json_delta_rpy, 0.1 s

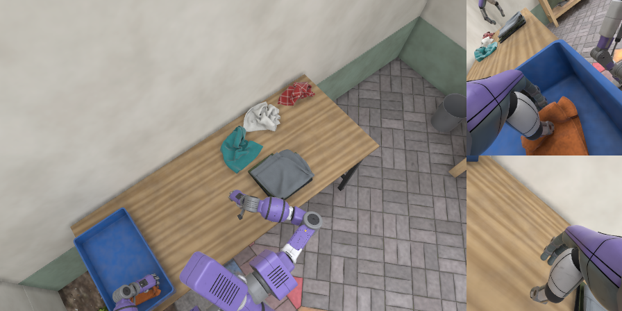R 471 -305 152, 0 0 -100, 100 8 0, 49, tips 15 15 124, 21 79 126, 4 79 126, -13 79 122. L 422 295 42, 0 0 -100, -1 100 0, 17, tips 15 -31 124, 21 -63 125, 4 -63 125, -13 -64 121. Base. Camera -30 3 1983, 36 -23 -90, -62 -79 -5

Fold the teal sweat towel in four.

{"left": {"position": {"x": -0.2, "y": 0.5, "z": 0.5}, "grip": 0.23, "thumb": {"thumb_x": 0.0, "thumb_y": 2.2, "thumb_z": 0.0}, "index": {"index_x": 0.0, "index_y": -2.0, "index_z": 0.0}, "middle": {"middle_x": 0.0, "middle_y": -1.9, "middle_z": 0.0}, "ring": {"ring_x": 0.0, "ring_y": -1.6, "ring_z": 0.0}}}
